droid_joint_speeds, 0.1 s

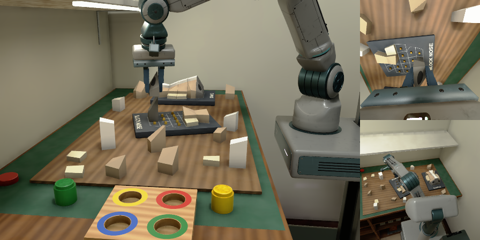R joints -48 31 -31 85 1 69 -88, 569 189 141, 8 -25 -97, 95 30 0, 26. Torso joints 390. Base. Camera 372 1103 334, 13 -95 -30, -99 -13 0

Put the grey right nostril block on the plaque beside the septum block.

[0.01, 0.02, 0.01, 0.02, 0.00, -0.04, 0.00, 0.85, 0.000, 0.000, 0.000, 0.00]
